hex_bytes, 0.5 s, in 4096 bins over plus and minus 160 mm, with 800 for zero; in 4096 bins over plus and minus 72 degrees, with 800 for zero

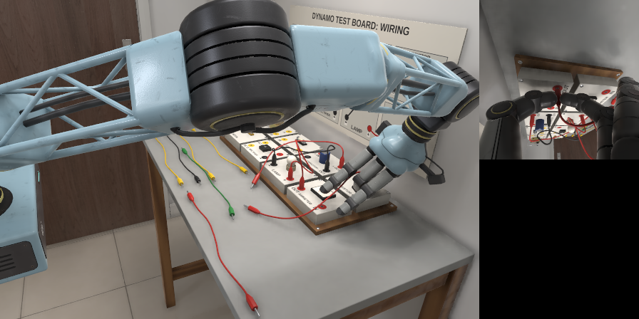R 291 437 711, -31 91 29, -82 -10 -56, 3, tips 0 -15 158, 30 108 170, 0 11 161, -30 105 172. Camera 503, 0 46 89, 100 0 0

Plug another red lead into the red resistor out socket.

804800821800800800FFF80084E7BB80080080080079477F800800800
